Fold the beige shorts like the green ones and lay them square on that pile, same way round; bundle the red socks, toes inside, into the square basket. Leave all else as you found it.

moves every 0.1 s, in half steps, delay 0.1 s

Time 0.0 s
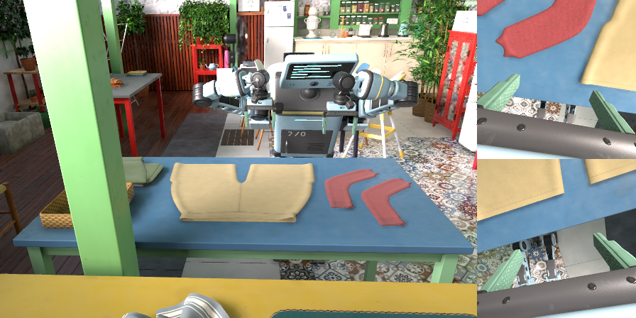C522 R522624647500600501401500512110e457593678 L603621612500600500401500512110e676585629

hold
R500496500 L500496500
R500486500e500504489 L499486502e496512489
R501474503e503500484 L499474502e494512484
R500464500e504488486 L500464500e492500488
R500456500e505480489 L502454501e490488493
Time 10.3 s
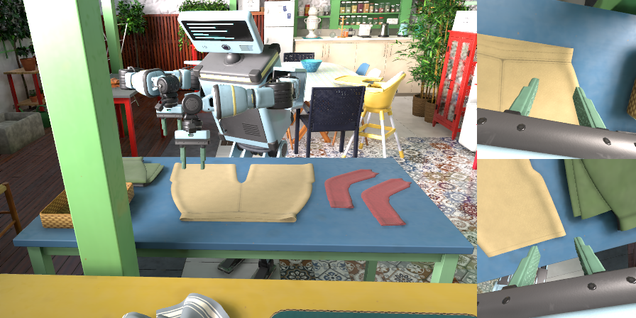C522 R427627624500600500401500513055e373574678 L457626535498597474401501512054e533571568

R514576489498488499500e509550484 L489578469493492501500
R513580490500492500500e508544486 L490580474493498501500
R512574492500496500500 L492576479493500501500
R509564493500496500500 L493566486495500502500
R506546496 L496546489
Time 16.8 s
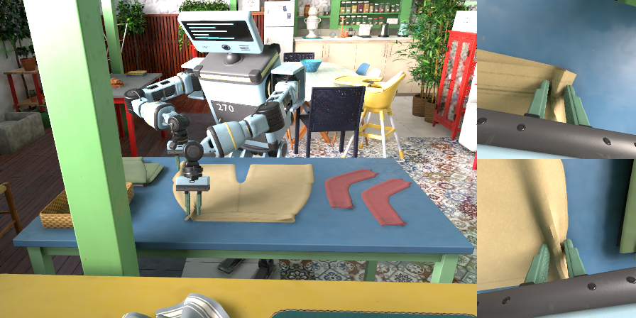C522 R435664620500600499400500501025e378597671 L456662522498594466400500507025e527590570

R508506501502500501494 L511506496500500500492
hold
hold
hold
hold
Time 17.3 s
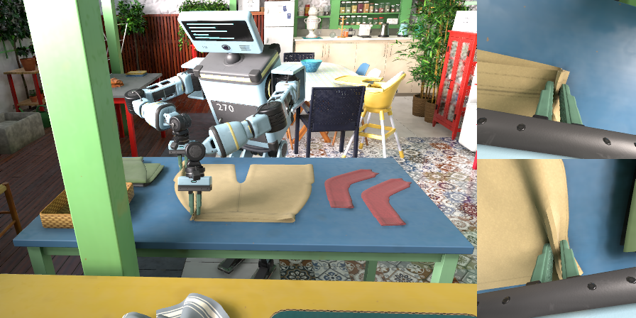C522 R436664620500600500400500501013e379597670 L458662522497594466400500507011e528590569

R506506502500500500493 L505506498498500499494
R508506501500500500493 L510506498498500499494
R506506501503500499494
R504506502503500499494
R502506501500500500495 L503506497
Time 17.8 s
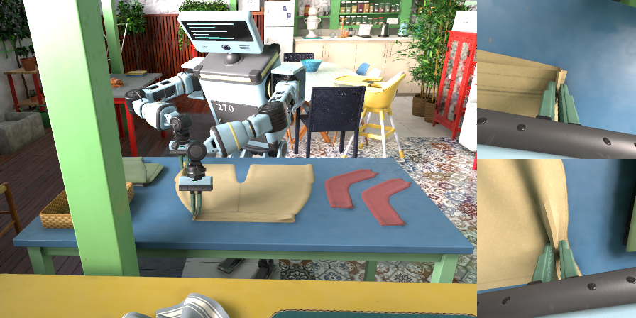C522 R437664620500600500400500501011e380597669 L459661522497594465400500507006e530590569

hold
R501506503
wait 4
R502500501 L503502497
R504492502 L503496497
R506476501 L505486498
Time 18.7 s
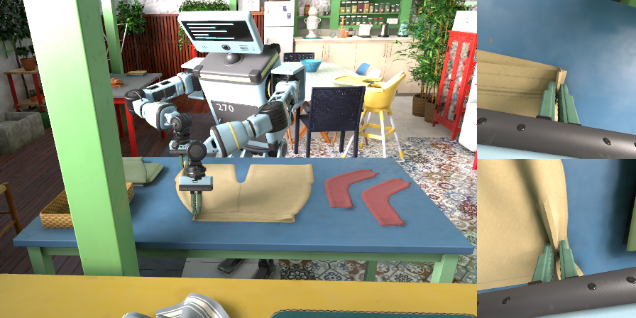C522 R437664620500600500400500501011e380597669 L459661522498594466400500507006e530589569

R509460500 L507476499
R511448500503502499500 L510468498500498500500
R513444499 L512464498
R516444498e505466485 L514464497
R520444498e507464483 L519466497
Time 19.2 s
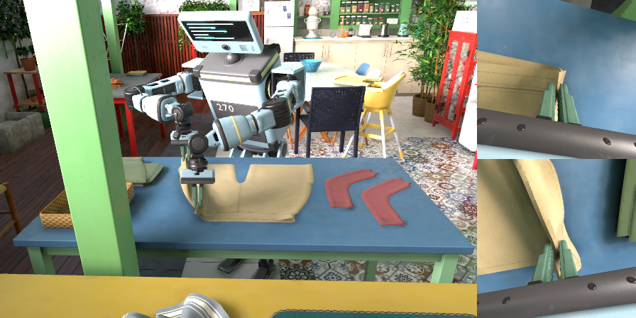C522 R440652620500600500400500502011e380592667 L462654522498594466400500507006e533586568

R522444499502502501500 L520464498
R522446499 L522462499501500503500
R527448499 L526464500500502504500
R529446498501502498500 L531462498500502504500
R534448497 L536464498500502504500
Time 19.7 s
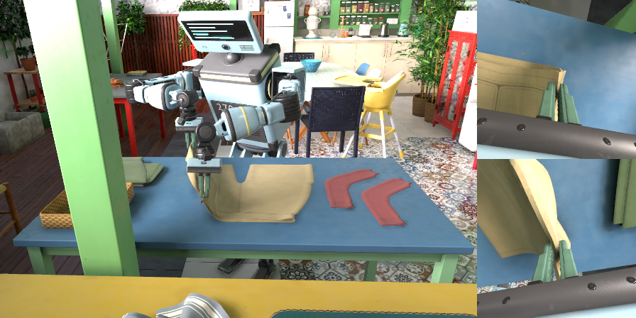C522 R447635619500600501400500504011e384583661 L469643522495594466400498508006e544579565

R537450496 L538466497500502504500
R538454497 L540472498502502505500
R540456498500502500500 L542476499501502507500
R542460499 L542480499499502506500
R543462497500502500500e531468474 L542484499501502507500
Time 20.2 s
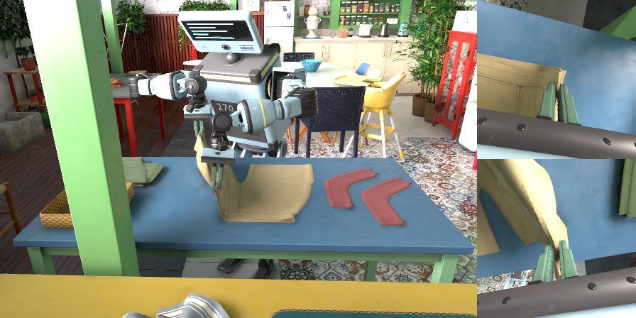C522 R457623618500600501400500505011e389577655 L479636521490594467401493509006e556576565

R545464496 L542484499500502509500
R550466496 L545486498500502509500
R547470497 L543490497499502506490
R540476498500502500500 L538496499500502504500
R528484497 L526498500500502504500
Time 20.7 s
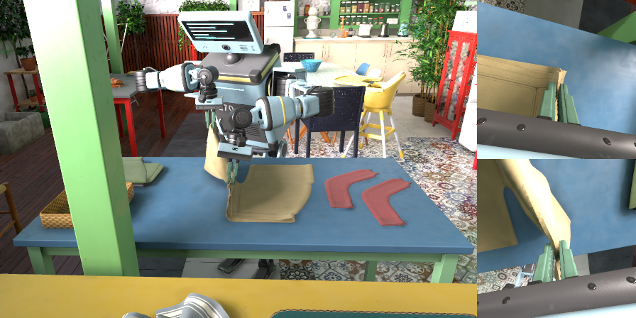C522 R469614617500600501400500506011e399570648 L490632521483593467402486511005e571576566

R516490498 L515498500
R506496501 L507500499
hold
hold
hold
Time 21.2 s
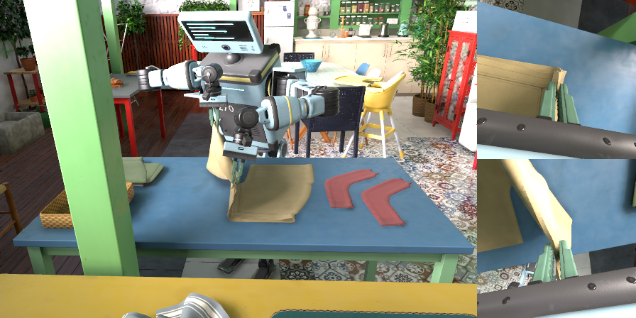C522 R472612617500600501400500506011e403568646 L493632521481593467402484512005e576576568

hold
hold
R500500500
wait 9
L498500499 B499501500
L496500500 B499502500
L493500501 B498503500
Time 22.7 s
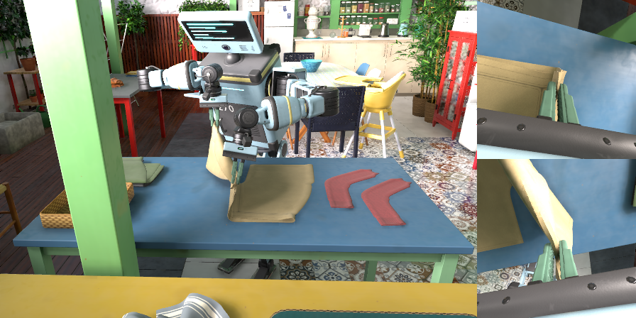C522 R473613617500600501400500506011e403568646 L493632521481593467402484512005e575576568

L491500500 B498504500
L489500500 B497505500
L487500499 B497506500
L487500501 B497506500
L484500502 B496507500
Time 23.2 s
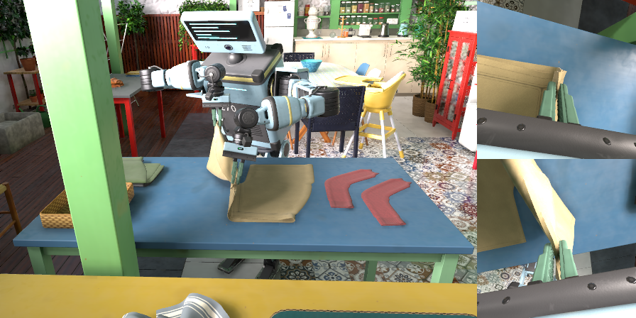C522 R476613617500600501400500506011e406568646 L493632521481593467402484512005e576576567

L480500500 B495508500
L480498500 B495509500
L480498502 B495510500
L476500500e477492497 B494511500
L473502501 B494511500
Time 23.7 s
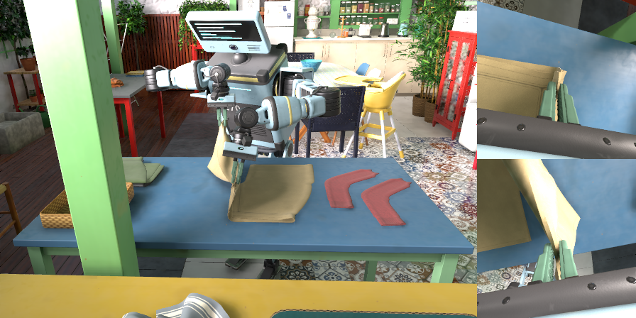C522 R482613616500600501400500506011e412568645 L493632521481593467402484512005e576576565

L473498501 B494511500
L473500501 B493512500
L471500501 B493513500
L471500502 B493513500
L471500502 B493514500
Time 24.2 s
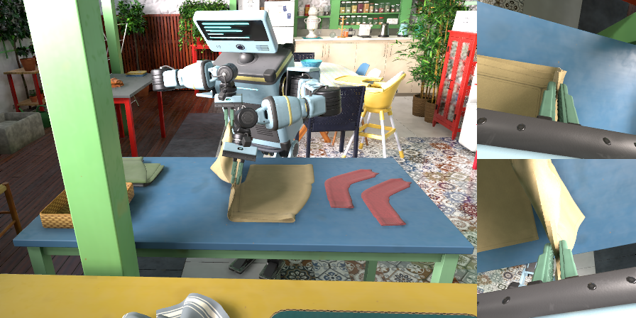C522 R490613616500600501400500506011e420568645 L493632521481593467402484512005e576575564

L467500501 B492514500
L467500501 B492514500
L468500504 B492514500
L466500503 B492515500
L467500501 B492515500
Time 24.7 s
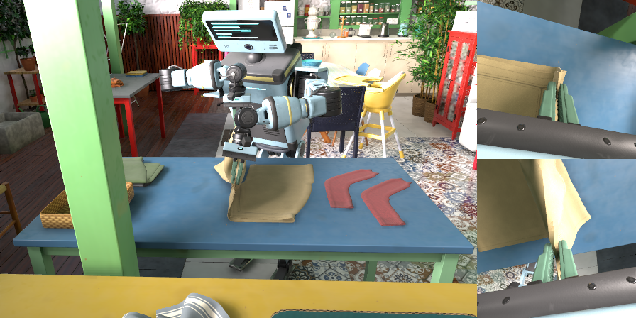C522 R498613615500600501400500506011e427568644 L493632521481593467402484512005e577576563

L467500501 B492515500
L466500503 B491515501
L464500502 B491515501
L466500503 B492515500
L466500503 B492514499
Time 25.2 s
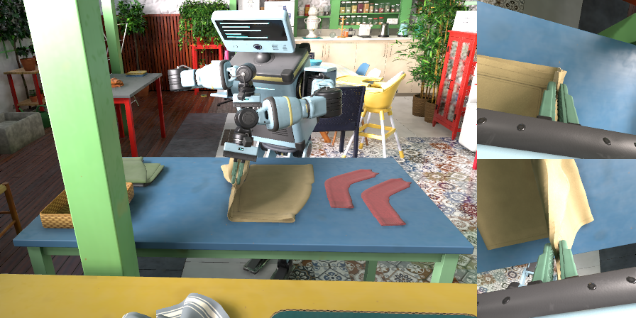C522 R508612615500600501400500506011e438568644 L494632521481593467402484512005e577576564

L467500501 B492514500
L469498502 B493514500
L469498502 B493514500
L469502502 B492514500
L471502502 B492513500
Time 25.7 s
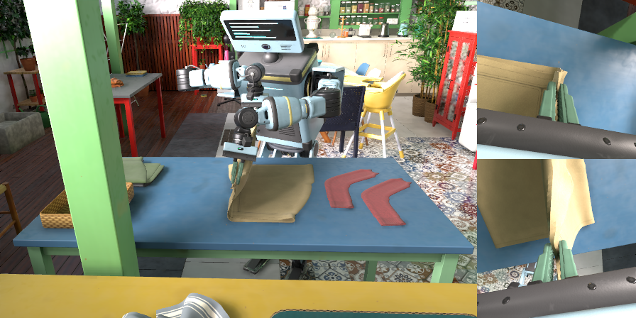C522 R517613614500600501400500506011e447568643 L493632521481593467402484512005e576577565

L473498501 B493512500
L471498501 B494512500
R500500500 L473502501 B494512500
L476502500 B494511500
L478500501 B495510500
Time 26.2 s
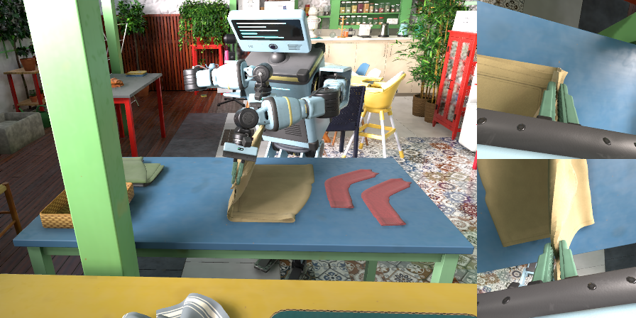C522 R524613613500600501400500506010e454568643 L494632521481593467402484512005e576578567

L478498501 B495509500
L480500500500500500500 B495508500
L483500499 B496508500
L485500500 B496507500
L486502498 B497506500
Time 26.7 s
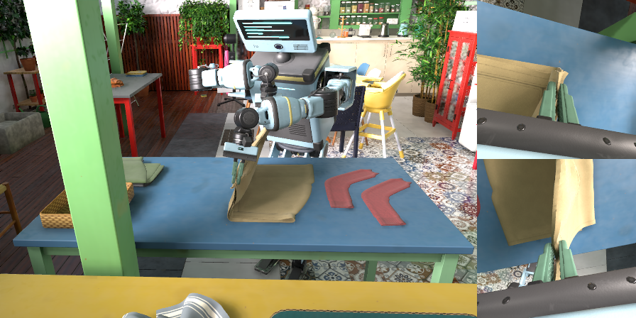C522 R529613613500600501400500507010e459568642 L494632521481593468402484512005e575578569

L487502499 B497505500
L489500500 B498504500
L492500499 B498503500
L494500498 B498503500
L496500498
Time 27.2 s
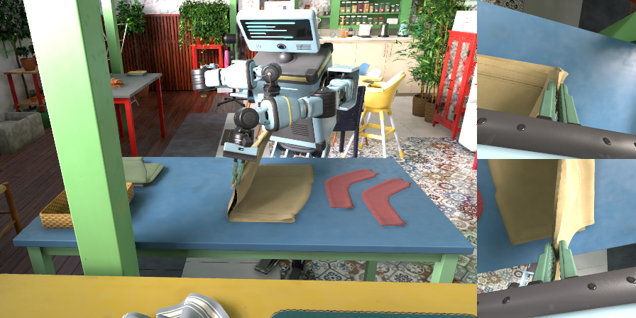C522 R532613613500600501400500507010e462568642 L494632521481593468402484512005e574579571

hold
hold
hold
hold
hold
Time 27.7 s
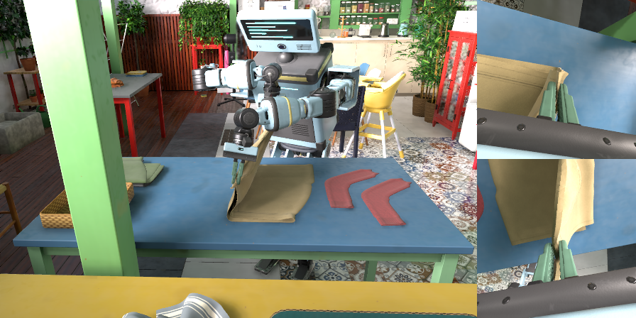C522 R532613613500600500400500507010e462568642 L494632521481593468402484512005e574579571

R500500500500500500500 L500500500500500500500
hold
hold
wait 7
R508504501 L508500497499500502500
R517510501 L517500496500500504500
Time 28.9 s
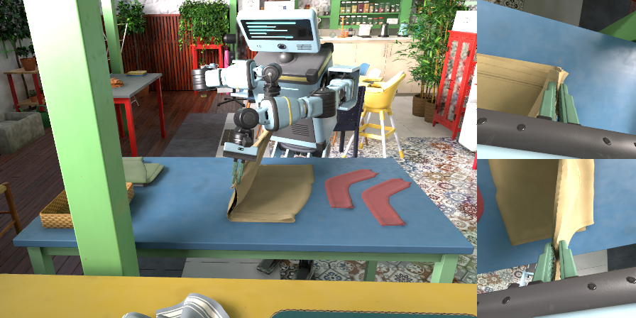C522 R532613613500600500400500507010e462568642 L494632522481593468402485512005e574579571

R529518499 L534502493499502508500
R538528499 L546504494499504513500
R544536499 L554508495501504513500
R546540500 L554510495501504513500
R544542499 L551514494500506515500
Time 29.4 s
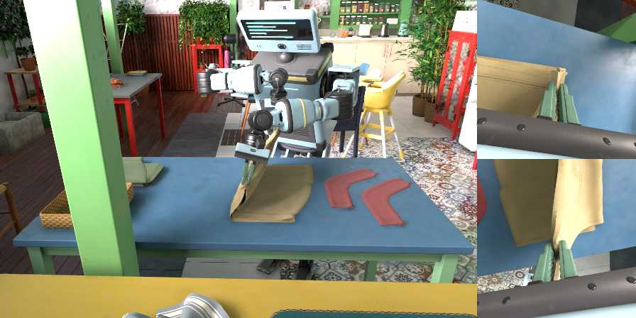C522 R540619612500600500400500507010e468571638 L503633521474591469404477515005e590579565

R539544500498500499500 L546518494502506516500
R538548499 L544524495502506516500
R535548500500502500500 L541526496501506518500
R535550500 L538532497501506518500
R533552499 L534534497502506516500
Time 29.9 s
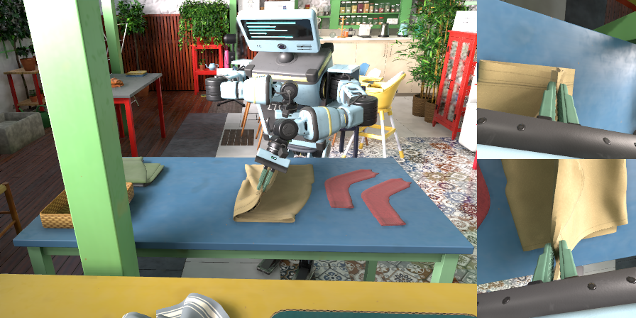C522 R550631612500600500400500507010e477578634 L515638519459586471409463519005e610584561

R529554499498502499500 L529536498502506516500
R524554500e522524494 L528536497500506515500
R522554501501502498500e519524495 L523536497500506515500
R520554500500504500500 L520536498501506513500
R517554501500504500500 L518536499501506513500
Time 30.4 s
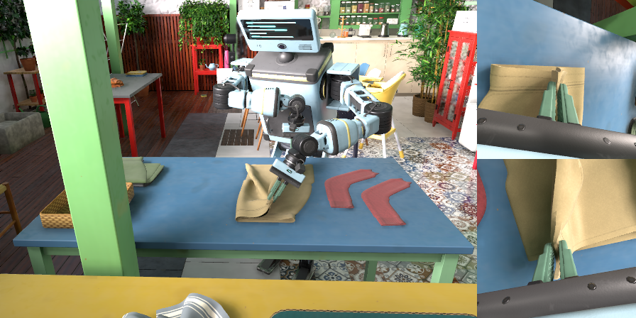C522 R558646612500600500400500509010e484585632 L523648518445580474417450524005e623591563

R513548499 L513530499501504513500
R509536500500502500500 L509524500500502509500
R506522501 L504516500500502504500
hold
R500502500
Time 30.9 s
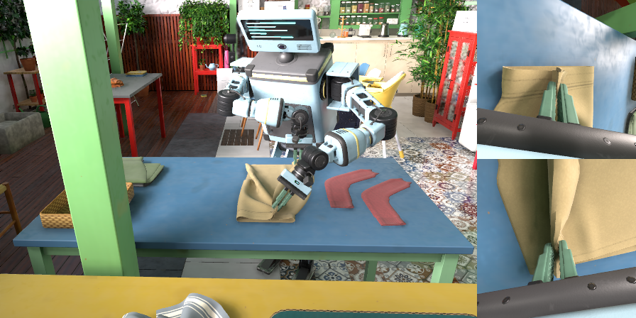C522 R561657612499600500401499511010e488591631 L526655518437574477422443526005e628597564

hold
hold
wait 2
Re497514503
Re495530507
Re497538507
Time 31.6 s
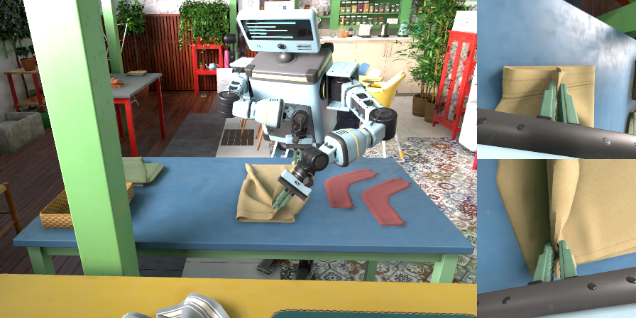C522 R561658612500600500401500511010e488593631 L526656518437574477422443526005e628597564

R500500500500500500534 L500500500502500501536
L503498499
R503500499e501508503
L504498502
R502500501 L502498501
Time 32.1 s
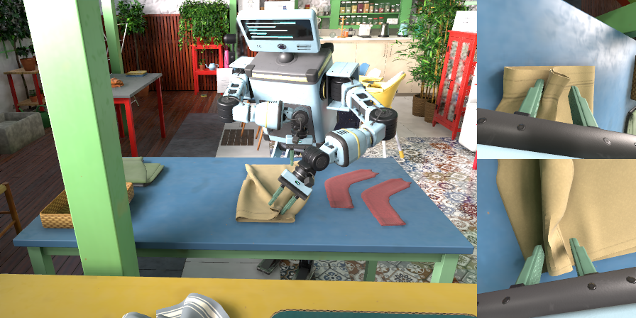C522 R561658612500600500401500511044e488598633 L527655518437574477423442526041e629597564

L503498499
R507498499498502499500 L507492499
R513496499 L518484499
R522494499501500498500 L531476498
R531490498 L542470499499500497500
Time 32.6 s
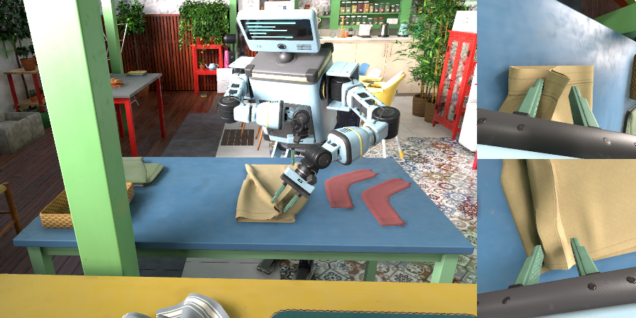C522 R563657612500600500401500512044e489599632 L530653518437574477423442526041e631596565

R529482498500500500500 L548466501501498494500
R517474501 L550460504504496491500
R504466502e505496498 L551458513506496487500
R497460503 L552454520506496485500
R494456504 L551456529507496483500
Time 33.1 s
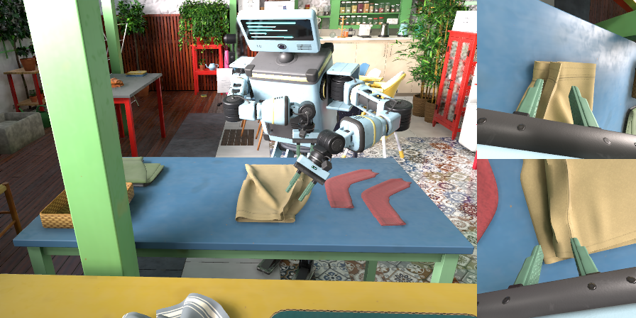C522 R568650612500600500401500512044e494597631 L543643520444580478418448523041e641590567

R493452501 L547456533507496483500e530468511
R490456502 L539464535508496486500e525468509
R488460502 L531474535508496486500e517480507
R484466502500502500500 L523484536508498486500e511488505
R480466500 L515484535507498490500
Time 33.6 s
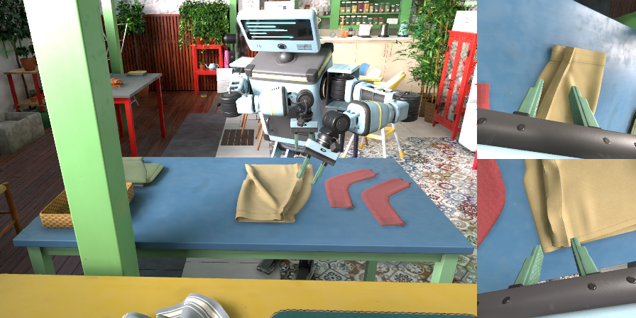C522 R566638612501600499401501512044e492592631 L554633529456588481410459516041e649583570

R474472504502502501500e478480501 L515492537508498492500
R470470504e471460502 L513486534508500492500
R463472504500504500500e465460506 L513490534508500492500
R456472505e458474510 L513490536506498492500
R451472507500502500500e455484513 L513492536506498492500
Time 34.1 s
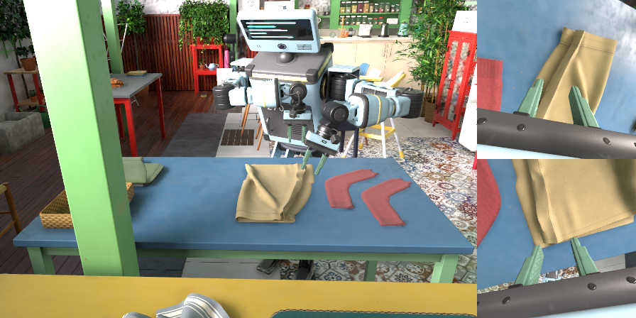C522 R557630613500600500401501515044e484585632 L558630539463592487407465513041e652580571

R447474507500502500500 L512494538508500491500
R441476505500502500500 L511492535508500492500
R436476507502502501500 L510494537508500492500
R429478508502504501500 L510494537508498492500
R426480509e434470537 L510494537506500492500
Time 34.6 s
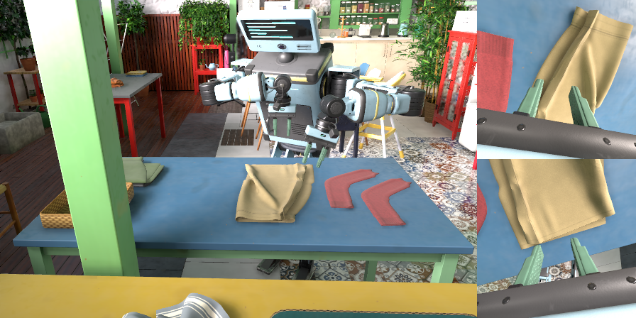C522 R541623615501600500401501517044e470581637 L561628549470595493405471510041e653578571

R422482510500502500500e431458544 L509496539506500492500
R418482508 L509498539508498491500
R415484509500502500500 L507498538508498491500
R417486510502504501500 L506498535505500493500
R424490509 L505498533505500493500
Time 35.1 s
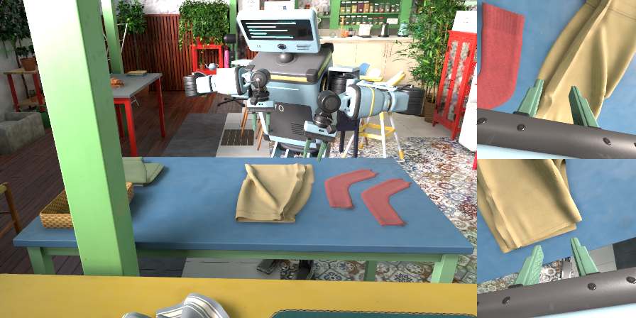C522 R519618618501600499402501519044e452576649 L564627559478598498403479507041e653577571

R439494506 L504498526504500495500
R455496504 L504500517503500497500
R471498502499502502500 L502500512503500497500
R484498502 L501500507
hold
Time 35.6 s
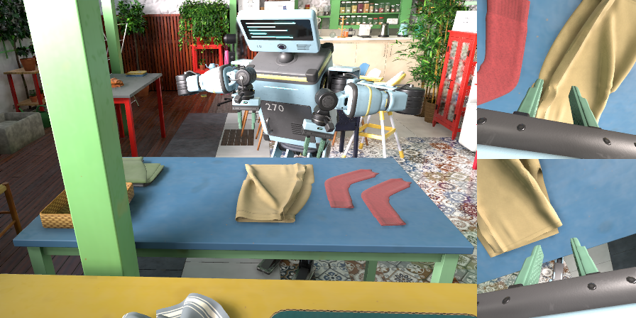C522 R506617620500600500402500521044e442576659 L565627565482598502402482507041e652577571

hold
hold
L495508507501498498516
L487518514500496496500e484496491
L479532519499494493500
L473540523500490491500
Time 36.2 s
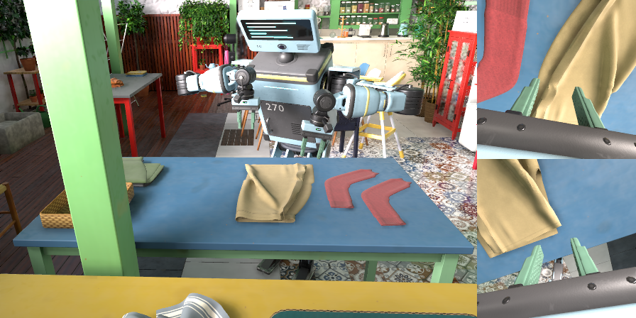C522 R506617620500600500402500521044e442576659 L563630567484599501401484505057e648577569

L474546526500490491500
L476550525500490491500
L480552520500490489500
L485552515500490489500
L489554510500492491500
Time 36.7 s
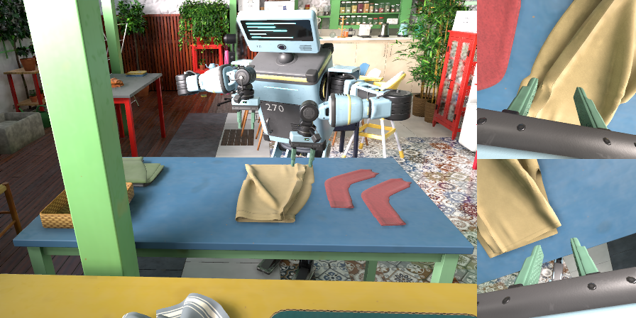C522 R506617620500600500402500521044e442576659 L557641573493600500400493496057e638581565

L491554507500494496500
L491556505500496496500e476520496
L494554504500496496500e477518497
L497546503501496498500e487516499
L499532502501498498500
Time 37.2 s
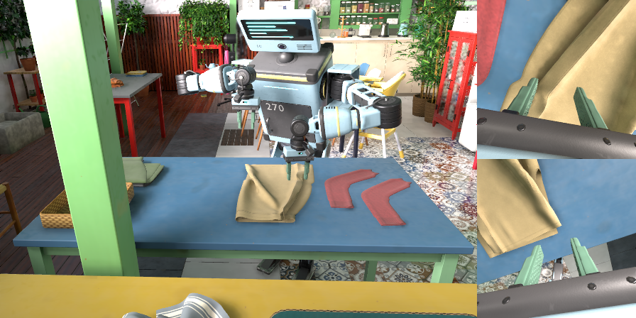C522 R506617620500600500402500521044e442576659 L555656575499600500400499490057e630586563

L500514500
hold
L500500500
hold
L500500500500500500460
L502502501500500500460
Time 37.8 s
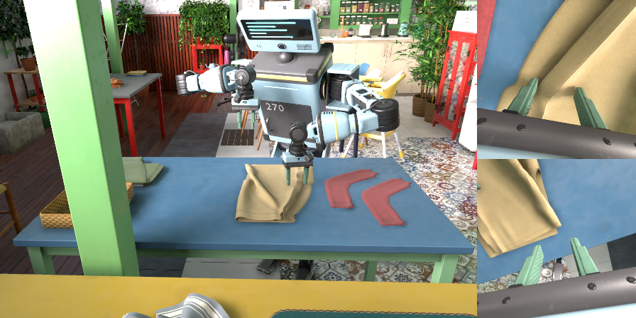C522 R506617620500600500402500521044e442576659 L555661575500600500401500489057e629588563

L502504501500498500460
L503504499499498502490
L501502498499500502490
L500500500500500500490
L499500502500500500490
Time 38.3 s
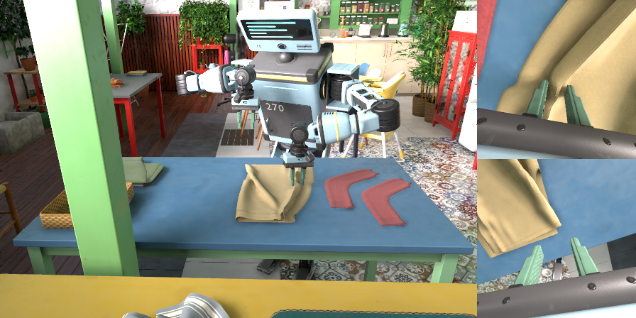C522 R506617620500600500402500521044e442576659 L555661575500600500401499489023e630589563

L500500500500500500494
L500500500500500500494
hold
L502504501
hold
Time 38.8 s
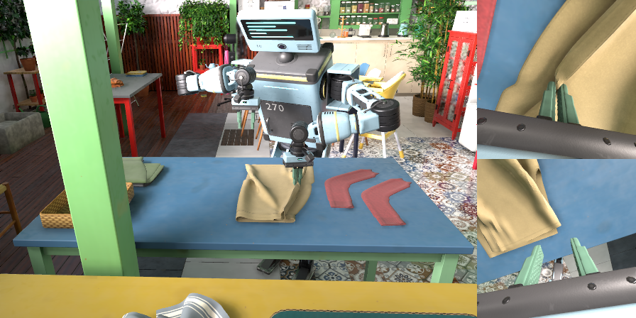C522 R506617620500600500402500521044e442576659 L555661575499600500401499489005e630588563

hold
L502498501501500503490
L504492502500500504500
L506484501500500511500
L506474501499502517500
L509476500498502521500
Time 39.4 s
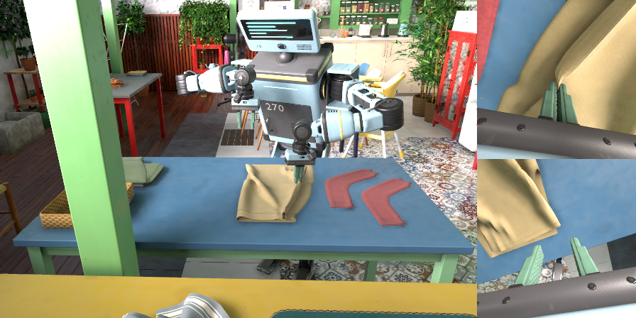C522 R506617620500600500402500521044e442576659 L556658575493600500401493489003e633588564

L509482500497500523500
L511490500499500523500
L511494500499502523500
L513496501497502523500
L513498501497502523500
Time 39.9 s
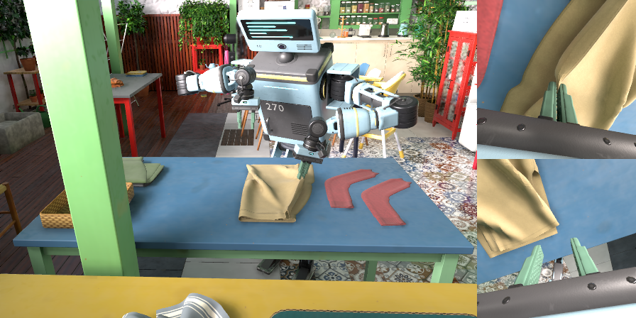C522 R506617620500600500402500521044e442576659 L558655575472596498405472491003e648588569

L513498501499502523500
L513496499499500523500
L513496499499500523500
L513498501497502523500
L513504501498502521500
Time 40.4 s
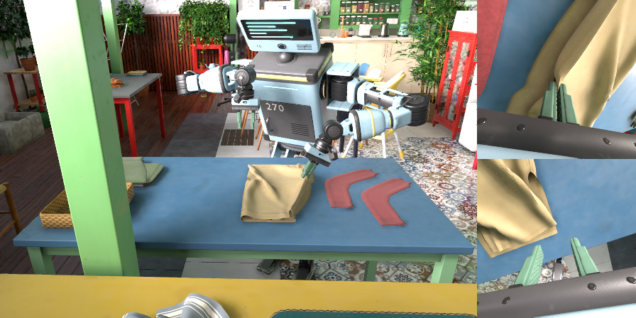C522 R506617620500600500402500521044e442576659 L562654575450586496414450492003e665588579

L513510501499502522500
L511514500499502522500
L510516502498502519500
L508512501498502514500
L504506500500500511500
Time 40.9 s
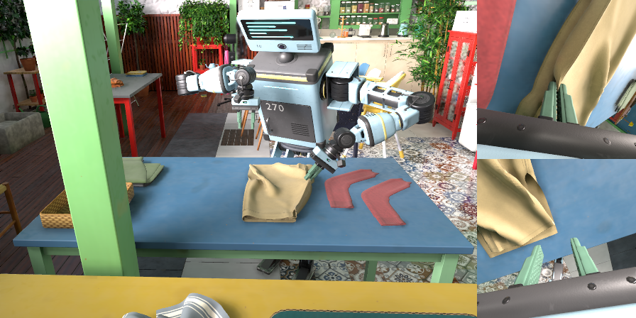C522 R506617620500600500402500521044e442576659 L565657575435576496424435494003e672588586

L502504501500500504500
L500502500
hold
hold
hold
L498492499
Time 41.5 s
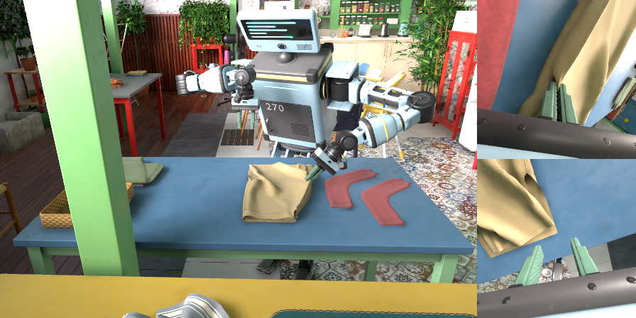C522 R506617620500600500402500521044e442576659 L565658575434575496425434494003e672588587

L496484500501500498500
L489470500501502494500
L485458500500502491500
L478450499500502491500
L474446500500500491500
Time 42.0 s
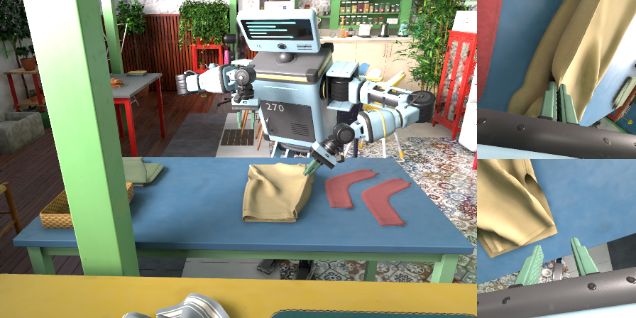C522 R506617620500600500402500521044e442576659 L562650575437578496422437495003e671587585

L474444500500500489500
L472446499500502489500e465482470
L470446500501504487500
L468446499501502487500
L467450501501502487500
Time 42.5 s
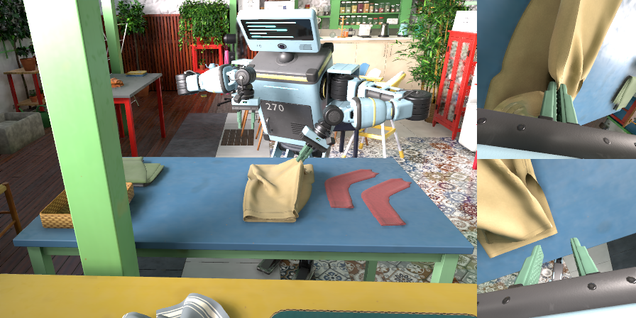C522 R506617620500600500402500521044e442576659 L554635575446584498416446496003e663583578

L465450500499502487500
L462450501499502487500
L460452502501502487500
L458456501501502487500e431466472
L458456501501502487500
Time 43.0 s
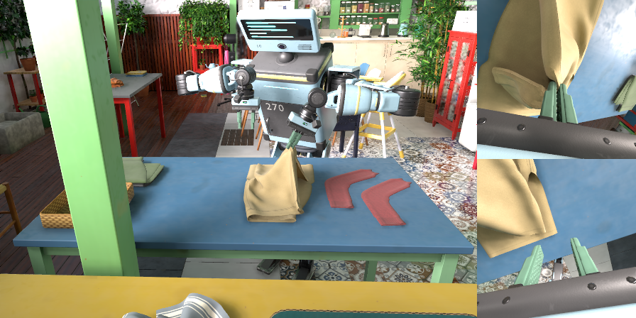C522 R506617620500600500402500521044e442576659 L543621575458591499409458498003e643576567

L456458501500502489500
L455460502500502489500
L455464502500502489500
L460468502500500491500
L471478501499500493500
